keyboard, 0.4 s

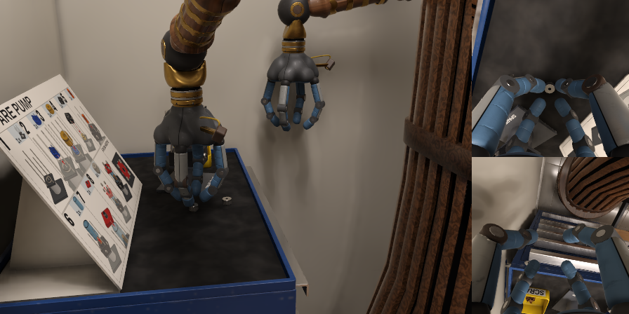R 144 279 1160, 0 100 0, -43 0 -90, 62, tips 0 -40 179, 41 0 179, -1 41 178, -40 0 179. L -94 342 827, 0 100 0, -16 0 -99, 30, tips 0 25 179, 24 0 178, 0 -25 179, -24 0 178. Base. Camera 382, -1 31 95, 100 2 0

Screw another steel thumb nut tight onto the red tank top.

L> f2 w1
